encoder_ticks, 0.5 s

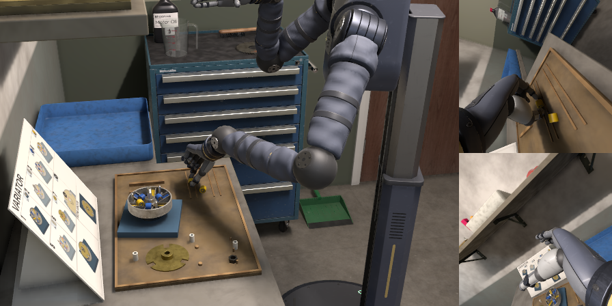R joints 41 13 -36 143 16 -72 106, 426 53 1418, 21 97 -11, 96 -19 19, 96, tips 15 -12 123, 21 106 124, 4 106 125, -13 107 122, -28 104 102. L joints 19 46 -51 106 40 -36 -36, 486 149 929, 47 8 -88, -26 96 -5, 13, tips 15 -27 124, 15 -66 125, 7 -44 74, -10 -40 66, -22 -39 59. Torso joints 879. Camera 218 1548 1769, 10 -88 -47, -99 -11 0
2515,2196,1640,3673,2233,1226,3252,96,15,-12,123,21,106,124,4,106,125,-13,107,122,-28,104,102,2263,2567,1472,3259,2504,1641,1642,13,15,-27,124,15,-66,125,7,-44,74,-10,-40,66,-22,-39,59,879

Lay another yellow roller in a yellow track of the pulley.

2515,2196,1640,3673,2233,1226,3252,96,15,-12,123,21,106,124,4,106,125,-13,107,122,-28,104,102,2262,2569,1472,3261,2504,1641,1642,5,15,-33,124,16,-59,126,7,-44,74,-10,-40,66,-22,-39,59,879
